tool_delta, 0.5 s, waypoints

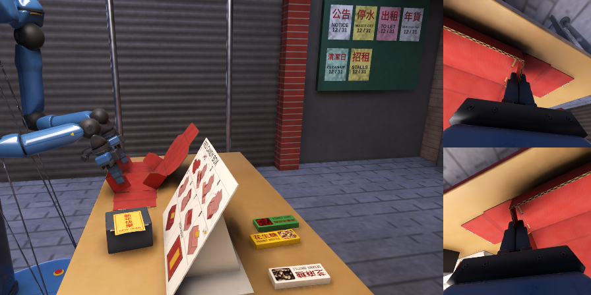R -387 438 1157, 40 91 9, -1 -9 100, 6. L -447 440 1413, 40 91 9, -42 9 90, 6. Base. Camera 502, 0 26 97, 100 -1 0

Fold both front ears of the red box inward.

R515535500500500411494 L514466500500500589494 B500500500
